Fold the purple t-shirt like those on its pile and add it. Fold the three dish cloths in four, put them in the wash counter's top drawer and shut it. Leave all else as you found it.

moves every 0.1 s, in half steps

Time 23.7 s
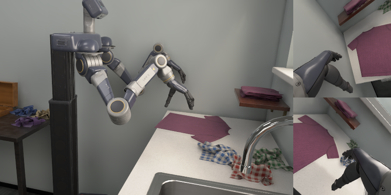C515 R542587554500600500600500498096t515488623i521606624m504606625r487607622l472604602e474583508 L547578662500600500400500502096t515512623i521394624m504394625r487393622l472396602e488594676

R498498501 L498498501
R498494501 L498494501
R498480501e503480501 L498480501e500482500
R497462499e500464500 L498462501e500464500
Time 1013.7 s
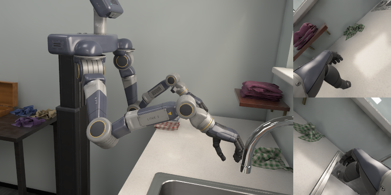C515 R576601453526597498596474489025t515527624i521567625m504567625r488567622l473569610e466588461 L569610579513599496407513533077t515499624i521408625m504407625r487407621l472406607e489615617

R499502503 L501502502
R501512502e503512501 L501514502e502512499
R499528503e502528499 L498528501e502530499
R498538501e502540499 L496540502e502540499
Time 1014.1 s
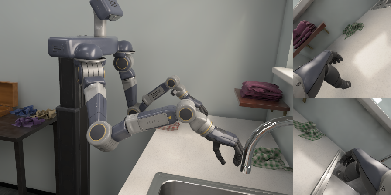C515 R576606453525597498596475489025t515527624i521567625m504567625r488567622l473569610e466591461 L570614578512599496407513533077t515499624i521408625m504407625r487407621l472406607e489618617

R498540501e503542501 L498542501e503542501
R499536503e504538498 L499536503e504540500
R497522504e504526498 L499522503e506526499
hold
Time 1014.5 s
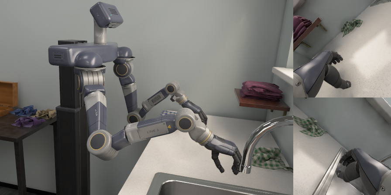C515 R576613453525597498596474489025t515527624i521567625m504567625r488567622l473569610e466600461 L570621578512599496407513533077t515499624i521408625m504407625r487407621l472406607e489626617

hold
hold
hold
hold
hold
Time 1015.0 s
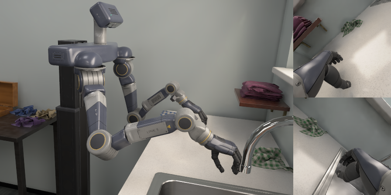C515 R576613453525597498596474489025t515527624i521567625m504567625r488567622l473569610e466600461 L570621578513599496407513533077t515499624i521408625m504407625r487407621l472406607e489626617

Le509498518
Le513496531
Le515494535
Le517492534
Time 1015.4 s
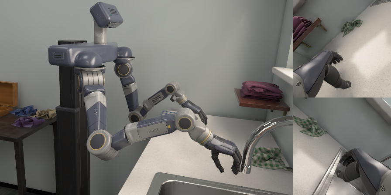C515 R576613453525597498596474489025t515527624i521567625m504567625r488567622l473569610e466600461 L570621578513599496407513533077t515499624i521408625m504407625r487407621l472406607e491625623

Le518490536
Le518488538
Le519486540
Le520484541
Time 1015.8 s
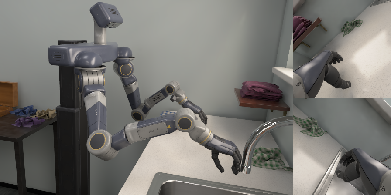C515 R576613453526597498596474489025t515527624i521567625m504567625r488567622l473569610e466600461 L570621578513599496407513533077t515499624i521408625m504407625r487407621l472406607e495623631

Le522480545
L498498501e526476548
Le526472548
hold
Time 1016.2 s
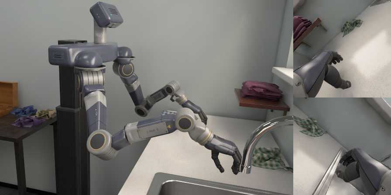C515 R576613453526597498596474489025t515527624i521567625m504567625r488567622l473569610e466600461 L570621579513599496407513533077t515499624i521408625m504407625r487407621l472406607e499618641

R498498501 Le508492512
hold
hold
hold
R499498503t500504500i500497500m500496500r500494500l500495500 Lt500496500i500506500m500505500r500505500l500504502
